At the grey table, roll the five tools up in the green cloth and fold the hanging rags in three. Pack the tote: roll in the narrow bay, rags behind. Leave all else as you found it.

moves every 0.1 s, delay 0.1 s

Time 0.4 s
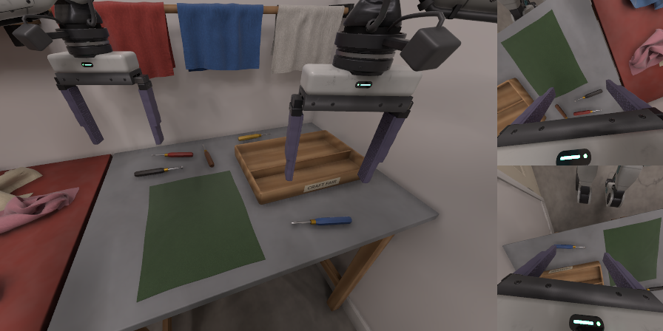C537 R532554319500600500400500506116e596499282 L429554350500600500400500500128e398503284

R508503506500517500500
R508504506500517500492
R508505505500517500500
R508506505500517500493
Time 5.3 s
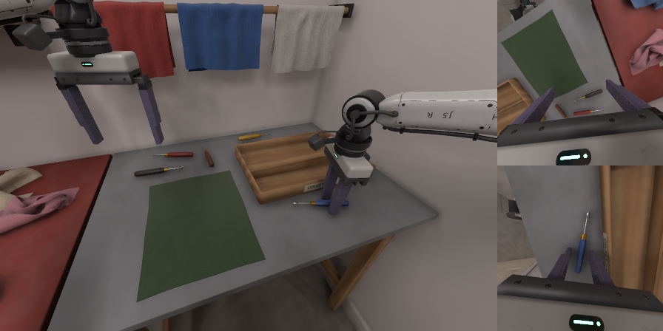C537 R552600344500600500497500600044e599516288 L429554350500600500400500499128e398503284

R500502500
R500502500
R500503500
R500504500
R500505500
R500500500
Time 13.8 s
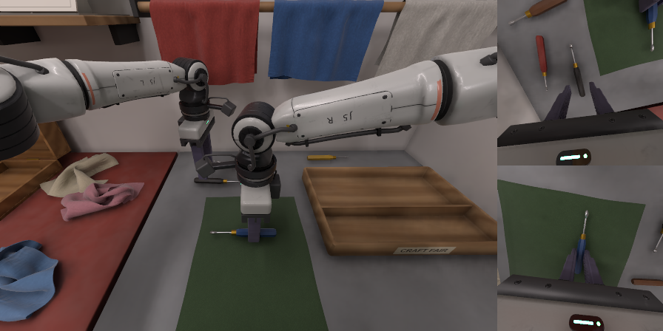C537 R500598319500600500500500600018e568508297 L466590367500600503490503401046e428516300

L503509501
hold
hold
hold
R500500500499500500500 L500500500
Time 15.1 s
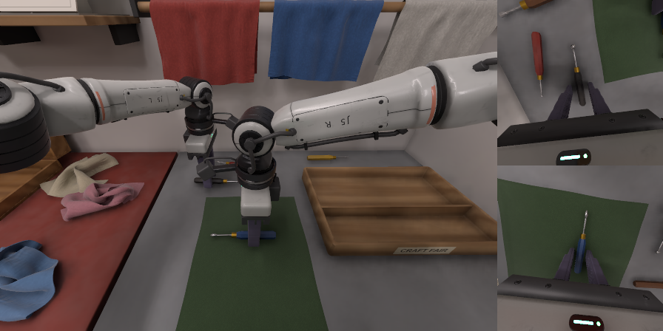C537 R500599319500600500500500600030e568509298 L468599367500600504494504400039e428521301

R504479502501500500505 L500501500500500500496
R510470506502500500500
R518466511503500500506e517482488 L500500500500500500496
R526470516504499500500
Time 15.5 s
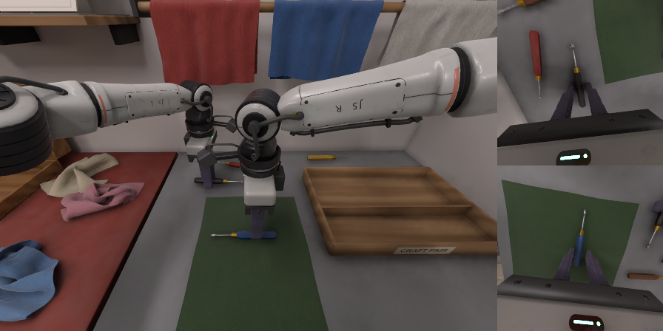C537 R502591321500600502500498600030e571505295 L467600367500600504494504400031e428521301

R531476520504500500500 L500500500500500500496
R534484524505500500500
R534491528506500500500 L500500500500500500496
R533495530505500499500
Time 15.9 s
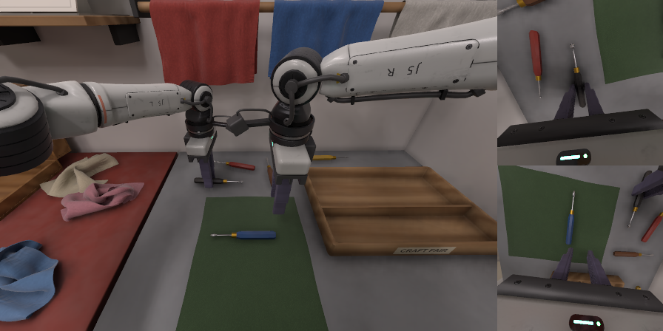C537 R515580329499600509499491600036e582501290 L467600367500600504494504400023e428521301

R532496532505500499500 L500500500500499500496
R531498532506500499500
R530498533506499500500e513503495 L500500500500500500496
R529498535506499500500
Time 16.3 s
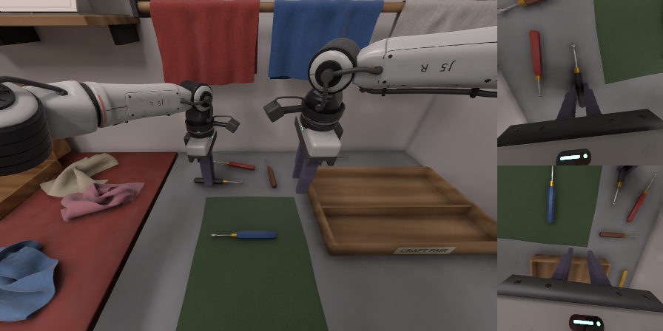C537 R530578343500599517499483599036e590503288 L467600367500600504495504400018e428521301

R529498535506500499500
R529500535506500499500
R527500536506499500500
R527502536506499500500
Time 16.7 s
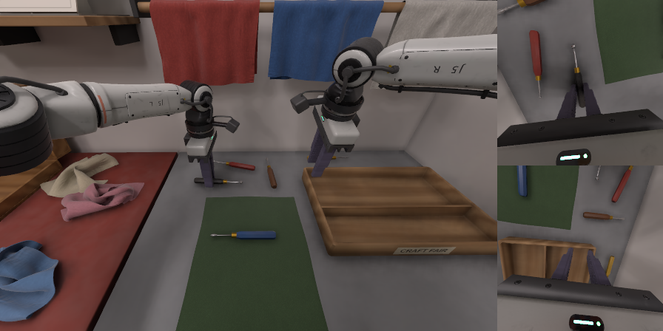C537 R542578358500597525498475597036e594506287 L468600367500600504495504400017e428521301

R527503536507499500500
R526505536506499499500
R524507537505500499500
R519511538504500500500
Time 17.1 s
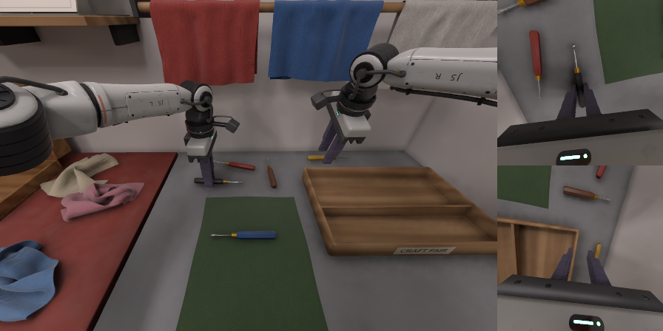C537 R554579374499594533496467594036e595511289 L467600367500600504495504400017e428521301

R515515538
R510519533
R505522526
R501519519500500499500
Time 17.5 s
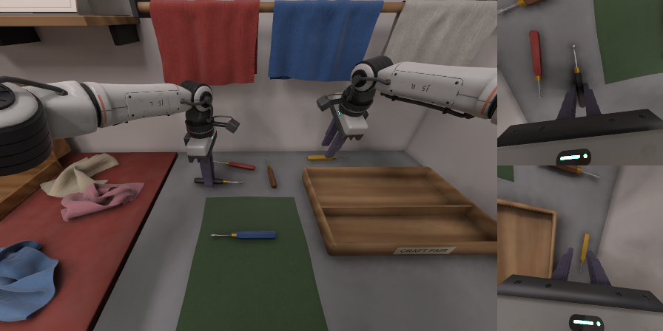C537 R562586390499593536496464593036e588519296 L467600367500600504495504400017e428521301

R500515513
R500508506500500500500
R500502502
hold
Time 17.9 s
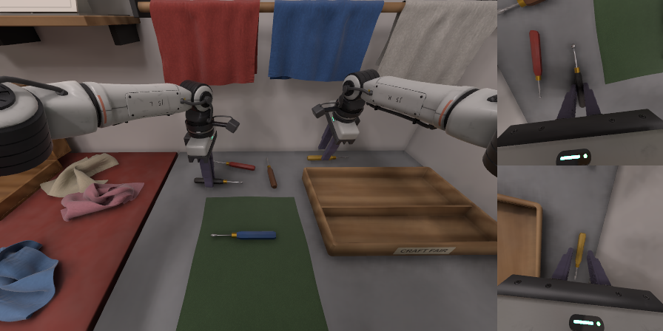C537 R562592396500594535496465594036e580526299 L468600367500600504495504400017e428521301

hold
R500503501 L501491499
R501506502500500500496 L502481498
R500507503 L506475492
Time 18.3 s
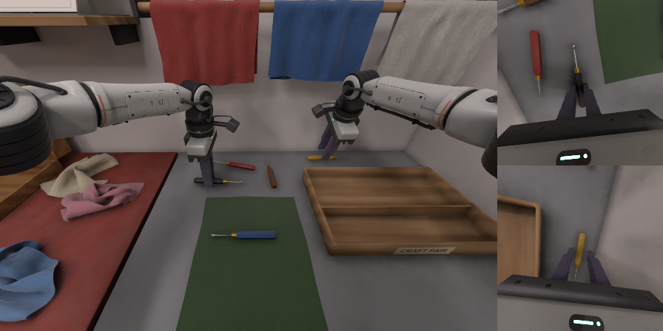C537 R562593396500594535496465594036e580526300 L468599367500600504495504400017e428521301

R500507503 L511475484e499479495
R500507502 L517479478
R500507502 L522486473500499500500
R500506503500500499496 L523492471499498500500
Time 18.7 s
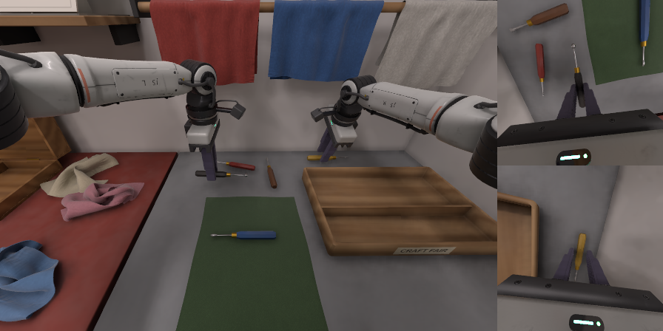C537 R562596398500594535496465594032e578529301 L474588359500600504495504400017e426510298

R500506503 L523494470499498500500
L523497470
R500502501500500500496 L523500469500499500500
L522503469499498500500
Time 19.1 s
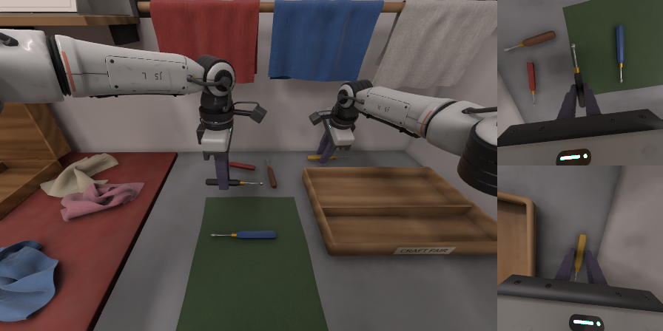C537 R562598398500594535496465594023e576530301 L484586346499600504497504400017e427505296

R500501500500500500496 L521506469
L521510470500499499500e507492497
R501501500500500500496 L519513472500499499500
L514519479
